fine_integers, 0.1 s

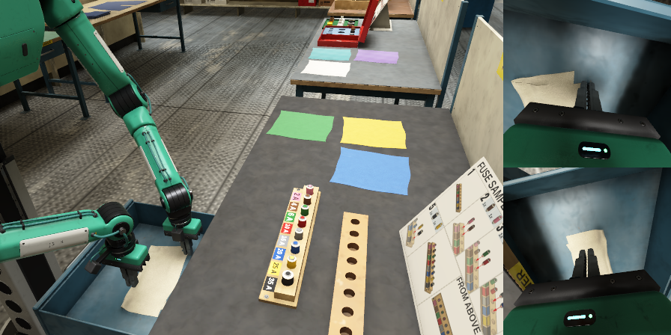R 426 -103 773, 0 0 -100, -100 -3 0, 4. L 468 127 674, 6 0 -100, 100 1 6, 3. Base. Camera 947 -658 1555, -26 80 -54, 96 29 -3
42615,-10289,77263,-22515,21898,99,400,46758,12716,67402,21815,21966,630,324,0,0,0

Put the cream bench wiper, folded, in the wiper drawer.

42632,-10270,77260,-22518,21901,94,700,46362,13350,67119,21834,21989,650,674,-11,-14,-1
